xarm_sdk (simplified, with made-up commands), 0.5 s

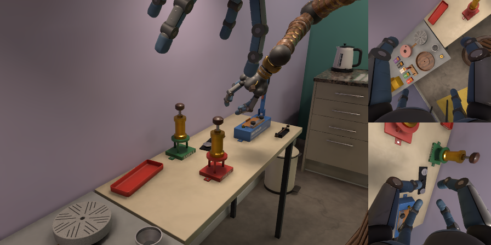R 549 -216 240, 60 3 -80, 64 -61 46, 62, tips 0 -41 179, 40 0 179, 0 41 179, -41 0 179. L 398 472 586, 43 -4 -90, -7 -100 1, 195, tips 0 110 179, 110 0 179, 0 -110 179, -110 0 179. Base. Camera 169 958 627, 44 -82 -36, -88 -47 -1
right.set_servo_cartesian([549.4, -216.4, 239.5, 149.9, -23.0, 59.1])
right.set_gripper_position(268)
right.move_thumb(0.0, -40.6, 178.6)
right.move_index(40.4, 0.4, 179.0)
right.move_middle(0.1, 40.6, 178.7)
right.move_ring(-41.0, -0.5, 179.0)
left.set_servo_cartesian([397.5, 472.0, 586.1, 179.2, -25.7, -3.9])
left.set_gripper_position(850)
left.move_thumb(0.0, 109.8, 178.8)
left.move_index(109.8, 0.0, 178.8)
left.move_middle(0.0, -109.8, 178.8)
left.move_ring(-109.8, 0.0, 178.8)
base.move(0.0, 0.0, 0.0)

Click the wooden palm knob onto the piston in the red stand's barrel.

finish()
